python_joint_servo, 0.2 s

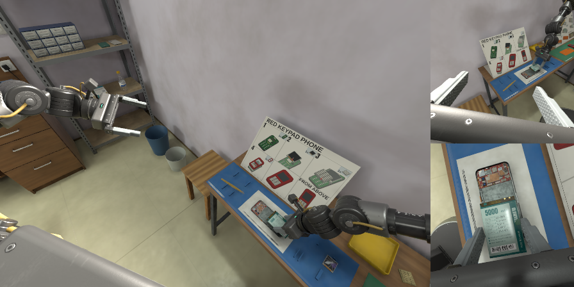R joints 71 32 -117 100 -28 -23 -94, 480 -138 49, 22 35 -91, 85 -53 0, 61. L joints 20 82 -14 103 -43 40 -134, 498 415 424, 43 -82 -38, -90 -35 -26, 110. Torso joints 838. Camera 128 27 775, 68 23 -70, 32 -95 0
right.servo_j([1.234, 0.557, -2.045, 1.745, -0.497, -0.399, -1.632])
right.gripper.move(0.061)
left.servo_j([0.355, 1.439, -0.241, 1.792, -0.752, 0.696, -2.347])
left.gripper.move(0.110)
torso.move(0.838)

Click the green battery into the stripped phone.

right.servo_j([1.238, 0.542, -2.044, 1.727, -0.501, -0.378, -1.649])
right.gripper.move(0.057)
left.servo_j([0.353, 1.440, -0.241, 1.793, -0.751, 0.696, -2.346])
